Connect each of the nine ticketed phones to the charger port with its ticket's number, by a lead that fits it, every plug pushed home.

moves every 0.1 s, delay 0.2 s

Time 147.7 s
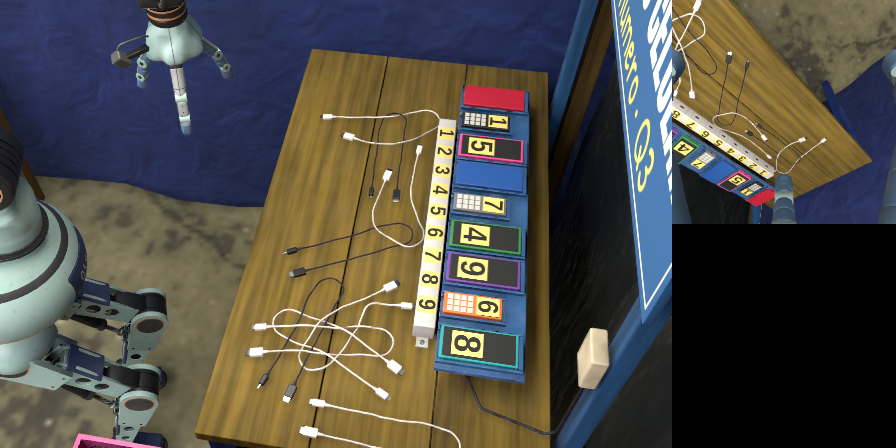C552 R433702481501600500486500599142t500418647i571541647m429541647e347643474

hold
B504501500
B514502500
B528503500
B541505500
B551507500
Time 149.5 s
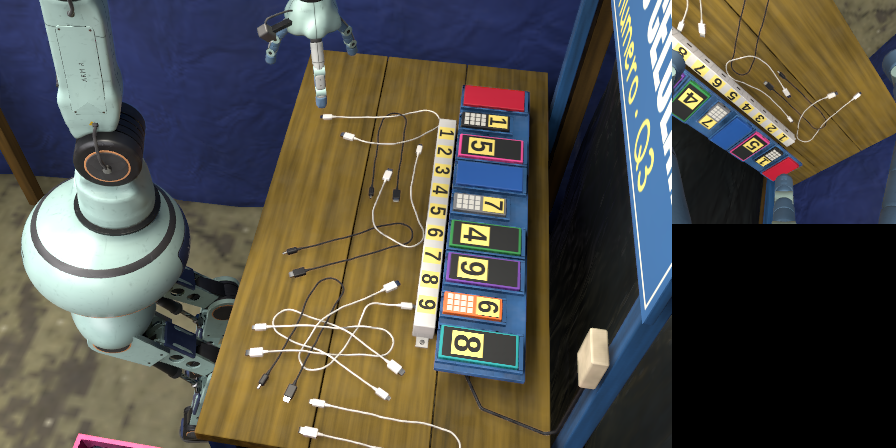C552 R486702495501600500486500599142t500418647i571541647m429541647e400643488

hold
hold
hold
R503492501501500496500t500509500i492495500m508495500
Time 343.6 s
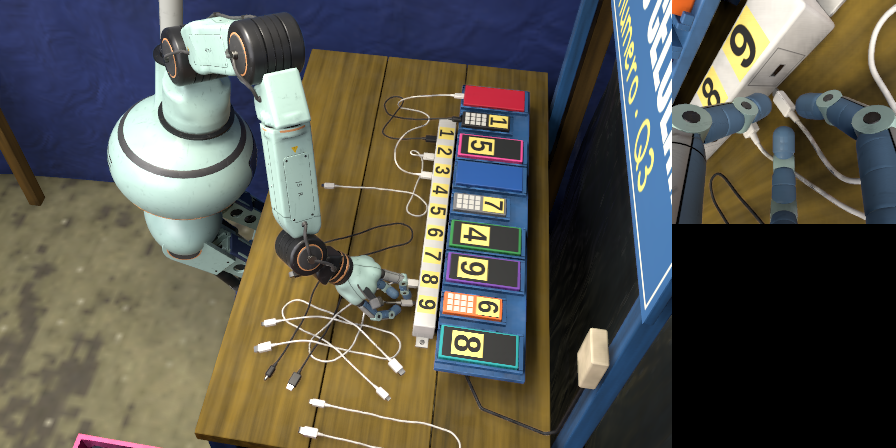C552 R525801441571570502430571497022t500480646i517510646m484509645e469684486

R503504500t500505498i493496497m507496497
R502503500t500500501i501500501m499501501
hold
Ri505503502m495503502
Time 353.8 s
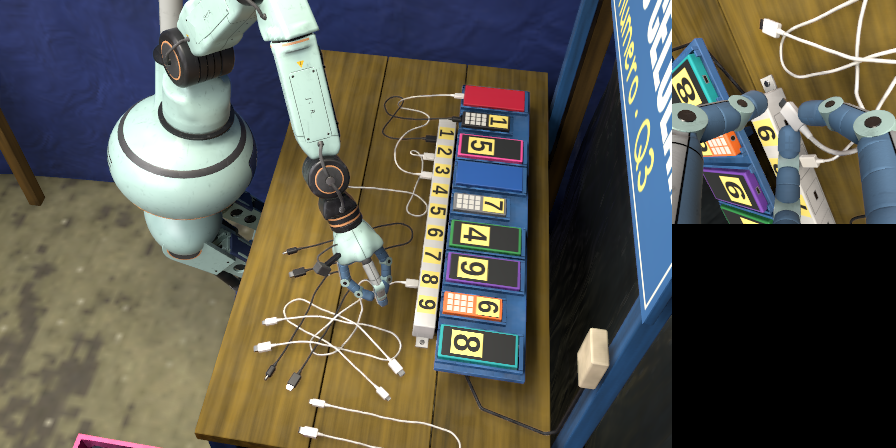C552 R512782434531583453483553583023t500477647i513514645m487512645e468663511

R491503513503518503500i501499500m498499500
R491503513502518503500i502499500m497499500
R491503514501518503500i503499500m496499500
R491502514501519503500i505499501m496500501
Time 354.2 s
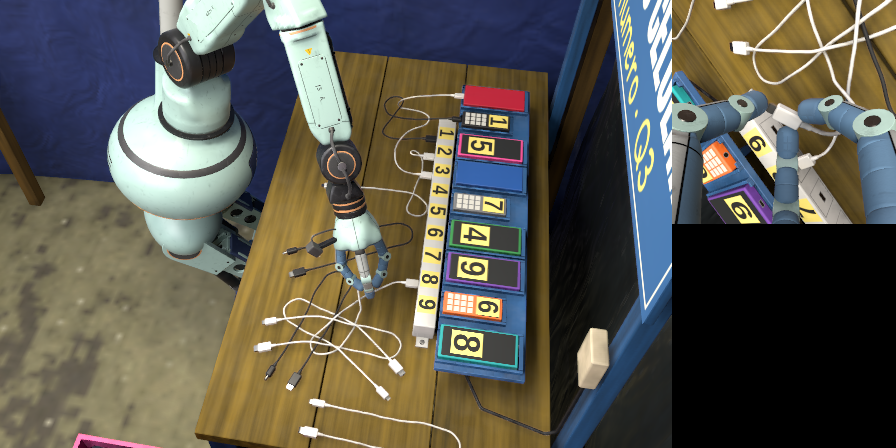C552 R508783439517585451502550587024t500477647i514513645m485511645e470662515

R490503515501521503500i505499501m496501501
R490504516501523504500
R489504517500525504500
R488503518499526504500
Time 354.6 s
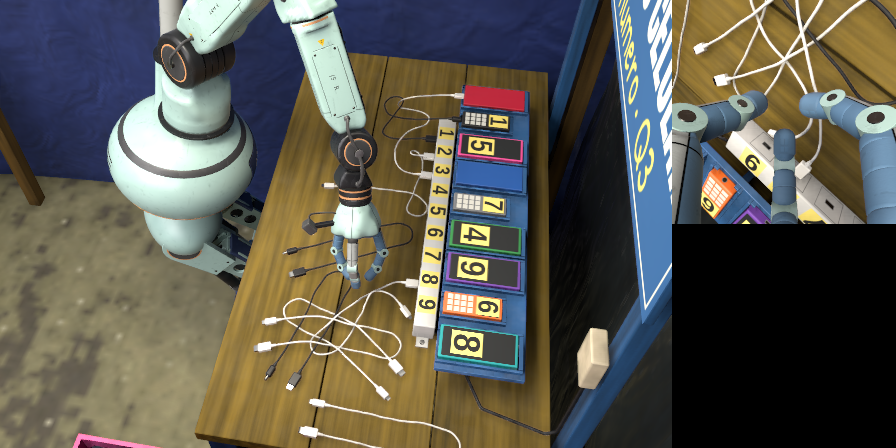C552 R503784445497586450527549583028t500477647i519511646m481511646e473662519

R487503519498526505500
R487504519498526506500
R486505519498526506500
R486505519497526507500
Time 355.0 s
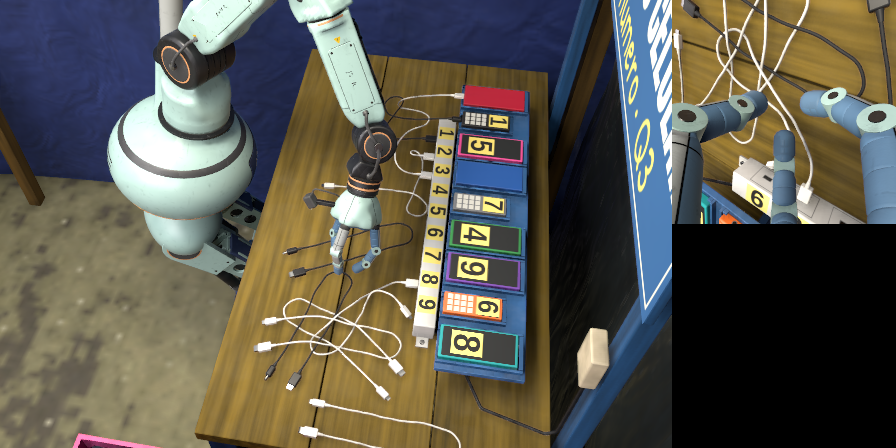C552 R496786455469584455556554563029t500477647i520511646m480512646e478665521

R485506519496526508500
R484508518496525509500
R484510513497522509500
R484512509498518508500
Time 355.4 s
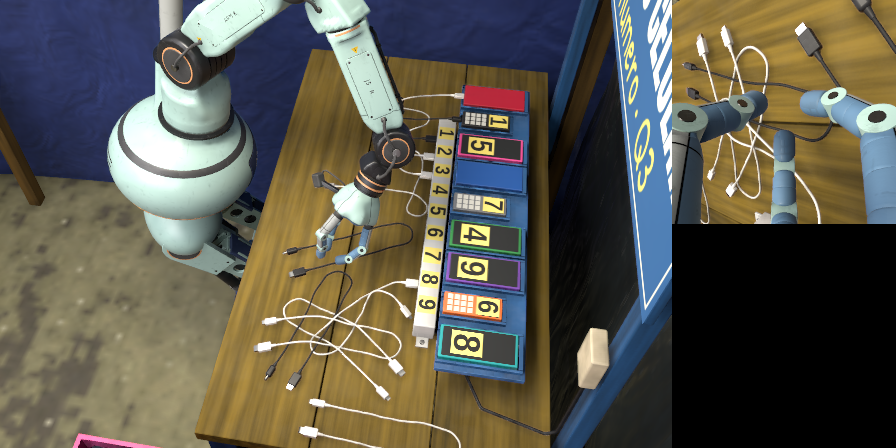C552 R489789463444576467568564536029t500477647i520511646m480512646e484671519

R486513504499513506500
R490512501500508505500
R495507500
hold
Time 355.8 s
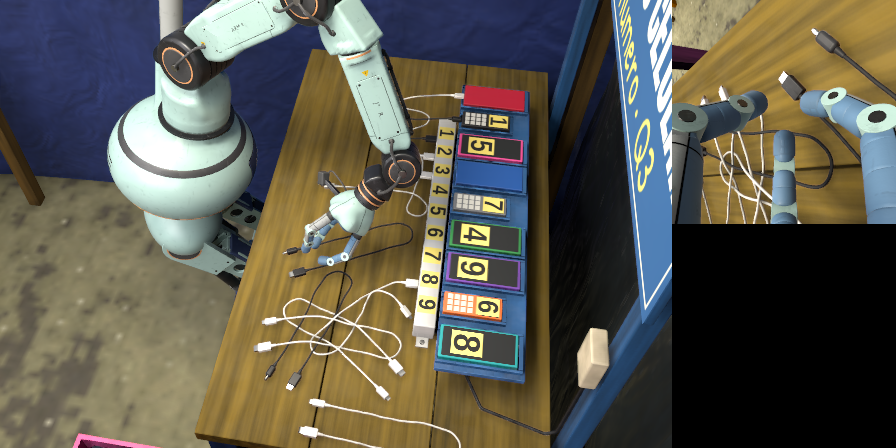C552 R484794465433571477567571523029t500477647i520511646m480512646e489678514

R499500500500500500500
hold
R499502498
R495507496500501500500
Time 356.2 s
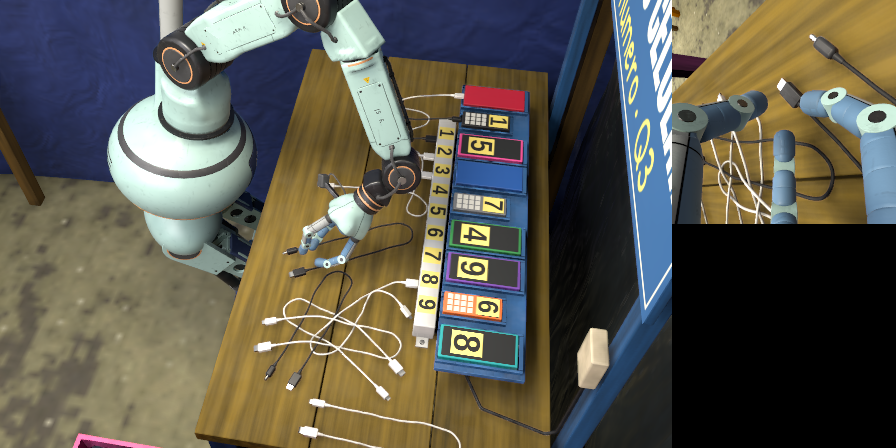C552 R483794465433571477567571523029t500477647i520511646m480512646e490679514

R491512493500502500500
R491515492500503500500
R492515493
R492513495500501499500
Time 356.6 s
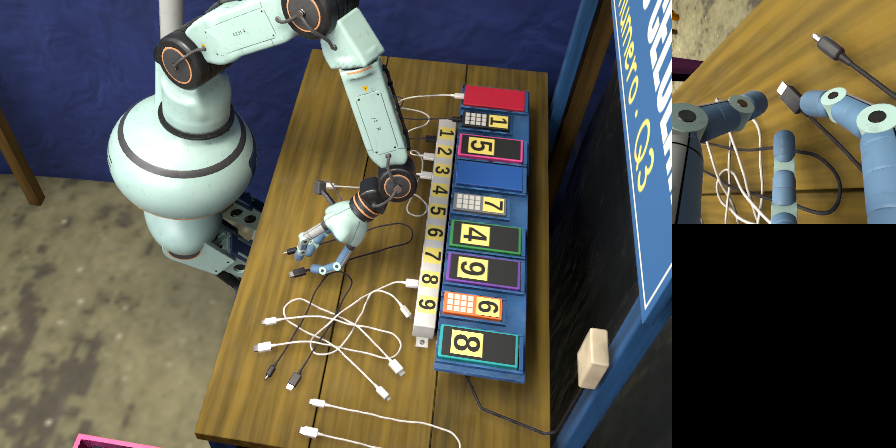C552 R480799463432570479567571521029t500477647i520511646m480512646e490682510

R492510498
R494507499500500500500
R496505499
hold
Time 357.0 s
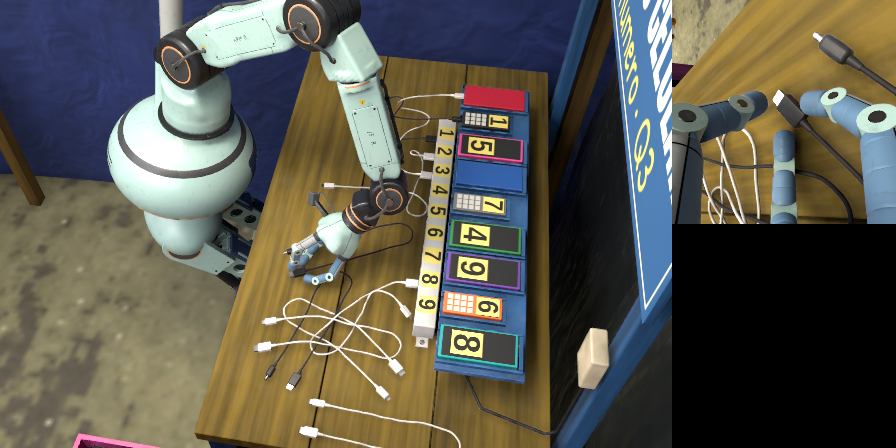C552 R477803461432571480568571521028t500477647i519510646m481510646e490684507

R498503499i501503501
Ri501504502m499504502
Rm498505502
Rt500507500i495501502m504501502
Rt500504500i498502501m501502501
Rt500505498i494499498m505499498
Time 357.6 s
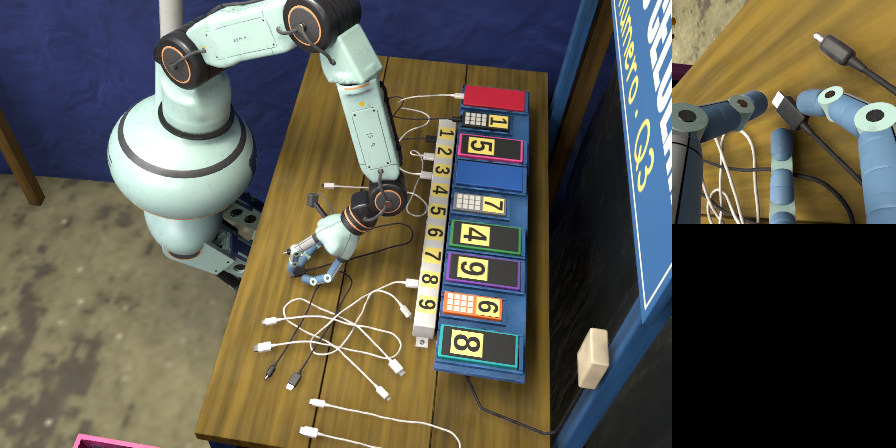C552 R477803461432571480568570521022t500481647i517508646m483508646e490684507

Rt500507497i491497496m509497496
hold
Rm507498498
hold
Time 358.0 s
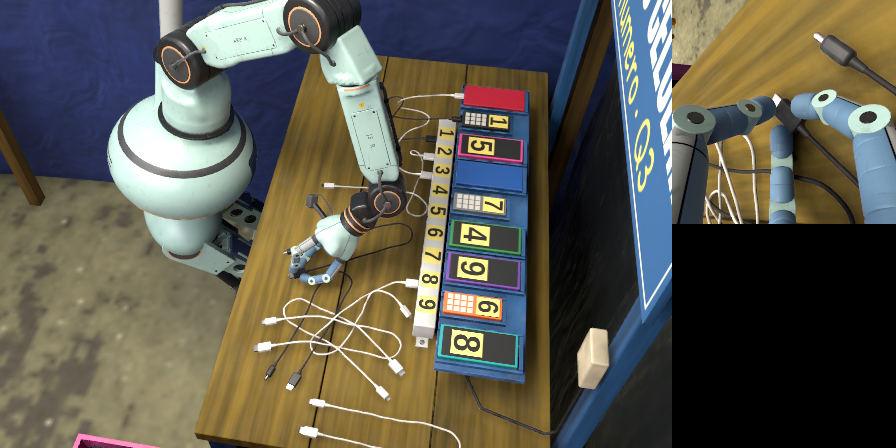C552 R477804461432571480568571521013t500487644i514506645m486506644e491685507

hold
hold
hold
hold
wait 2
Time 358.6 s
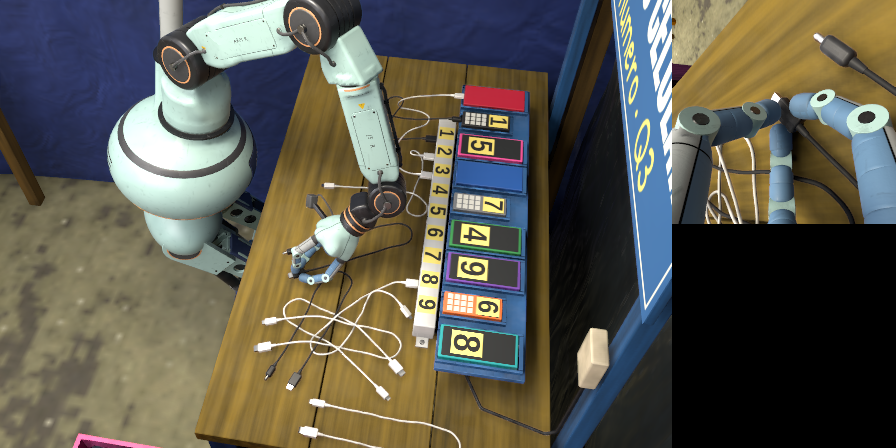C552 R476804461432571480568571521012t500489644i514505645m486505645e491685507

hold
hold
hold
hold
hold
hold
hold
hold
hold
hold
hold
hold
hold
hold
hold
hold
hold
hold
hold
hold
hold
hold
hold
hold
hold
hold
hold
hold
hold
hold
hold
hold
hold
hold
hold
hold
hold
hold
R500501500
hold
R500501500
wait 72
R500494500500500499500
R500488500500498498500t500503498i489497495m511497495
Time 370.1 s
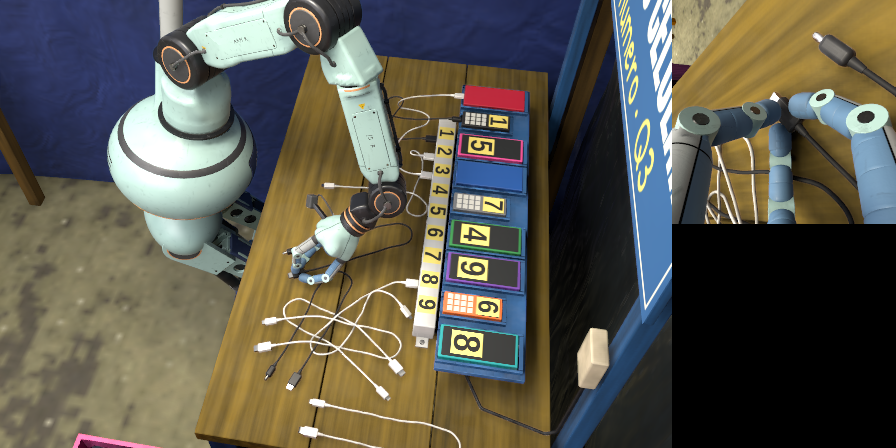C552 R477804461432571480568571521011t500489644i514505645m486505645e491685507

R500483500502493496500t500508496i483494491m516494491
R500480501505488494500m517494491
R501478501507484492500
R503478501508480491500t500501499
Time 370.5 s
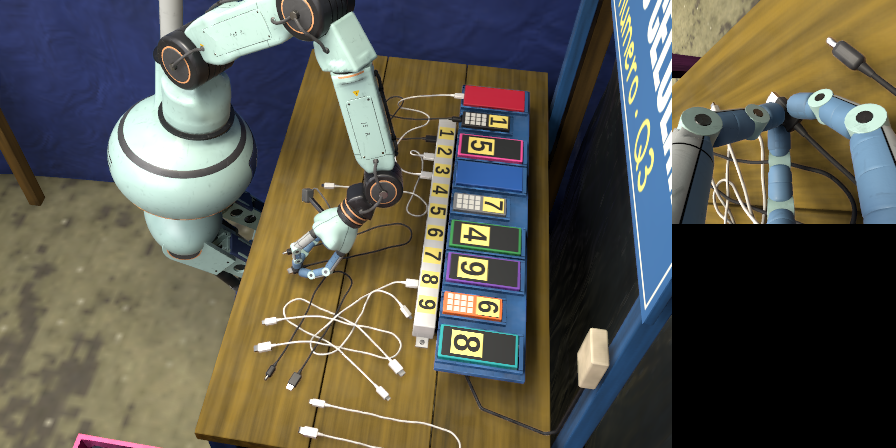C552 R477796461441577475569564533005t500495641i514502644m486502644e486676511

R506479502508477491500
R509482503507475492500
R513489503506475493500t500501500
R515495503506475494500
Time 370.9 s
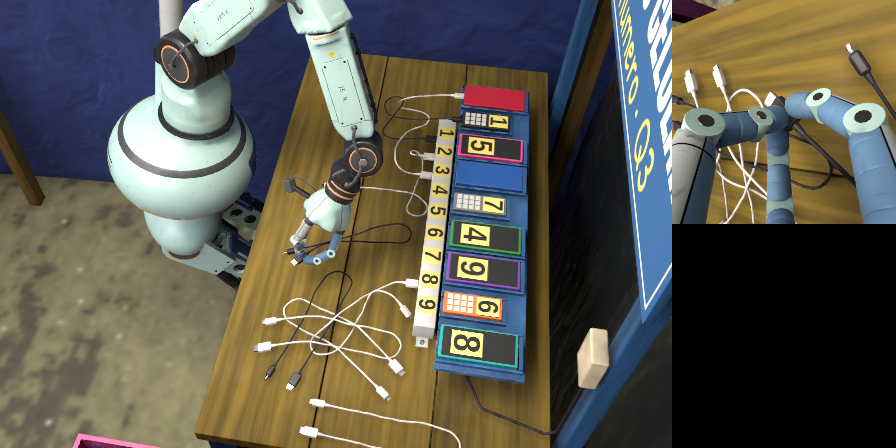C552 R481788462462586466560551562005t500495640i514502644m487502644e475663519

R516499503506474495500
R516502503505474495500
R515504503504475496500
R514503503504476496500
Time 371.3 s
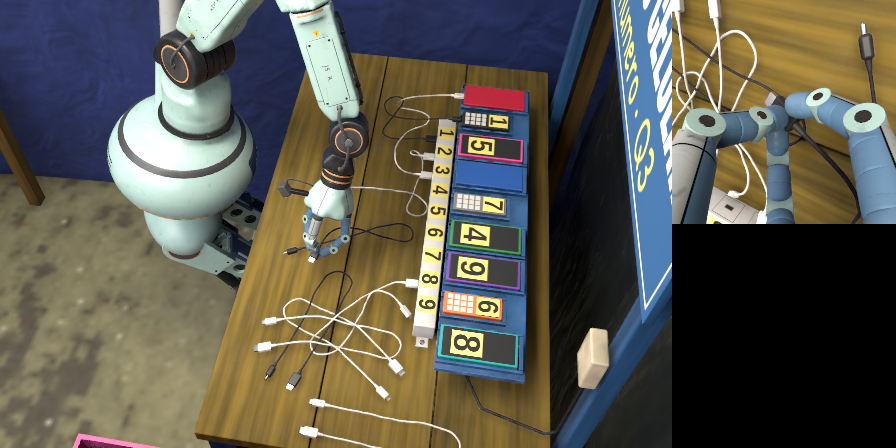C552 R487788463480591463537542583005t500495641i514502644m487502644e471659523

R513503502503477497500
R511503502502478497500
R511503502501480497500
R511503502500481497500
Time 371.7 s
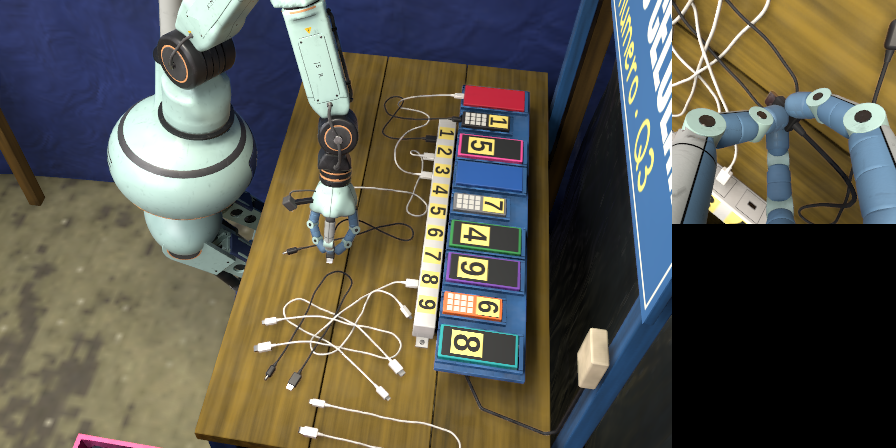C552 R494790464499593463504537593005t500495641i514502644m487502644e469658524

R511503502500482497500
R511503502500482497500
R510503502500483497500
R510503502500483497500
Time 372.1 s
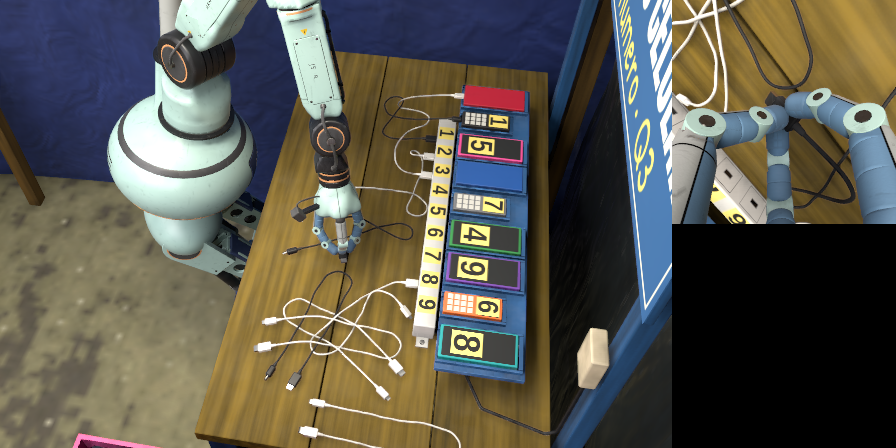C552 R499791465512593464483538591005t500495641i514502644m487502644e468658523

R510503502499482497500
R511503502498482497500
R511503502497483497500
R512503502496482496500i483497491
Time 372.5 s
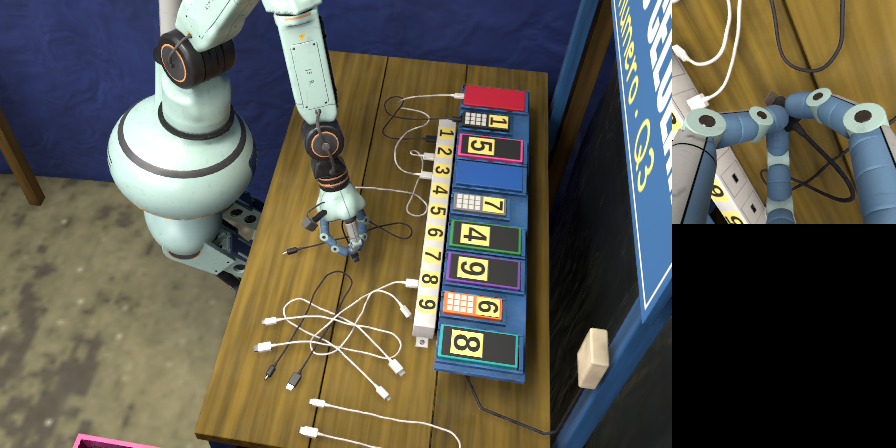C552 R504792466524591467461540583005t500495641i514502644m487502644e468658521

R513503502496480495500
R514504502496479495500
R516505502495478495500
R517505502494477494500t500501499i483498492
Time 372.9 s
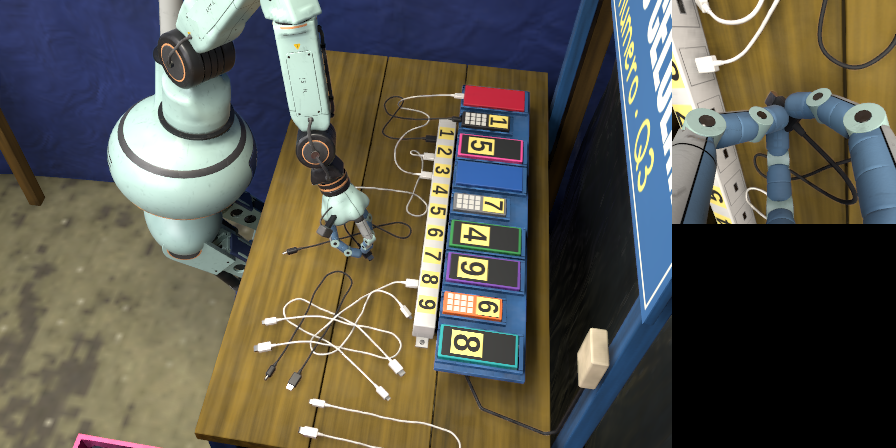C552 R510794467539587471441548565005t500495641i514502644m487502644e469660518

R519506502493477493500
R521507502492477493500
R521508500492478493500
R519508499493482493500
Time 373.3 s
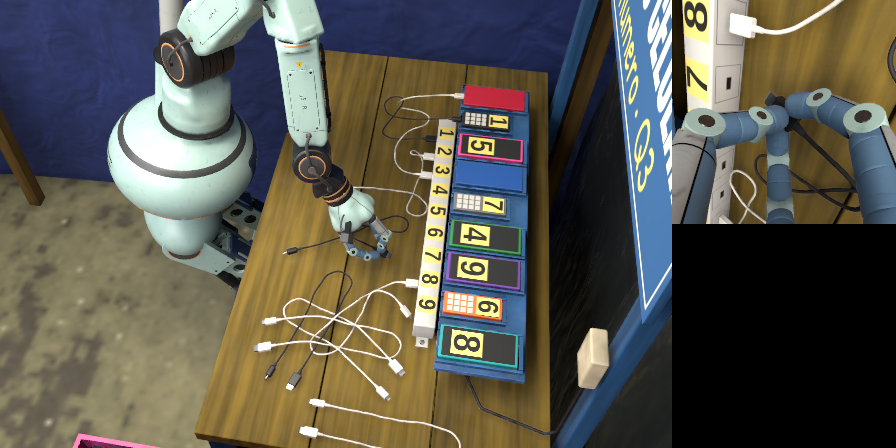C552 R520797468557580480427561532005t500495640i514502644m487502644e472665511

R517508498494487494500
R515507498496492496500
R509504499498496498500m517498492
hold
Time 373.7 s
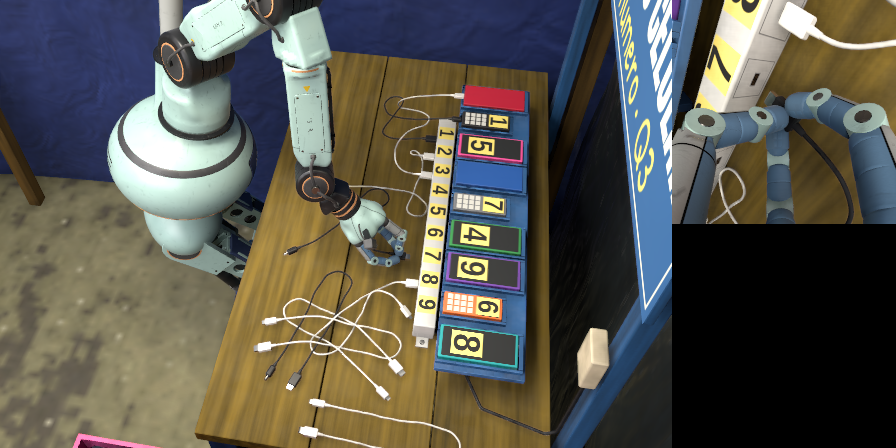C552 R527799467565574484428567515005t500495640i514502644m487502644e476672505

hold
hold
hold
R503501499501499501500
R506502498502497502500
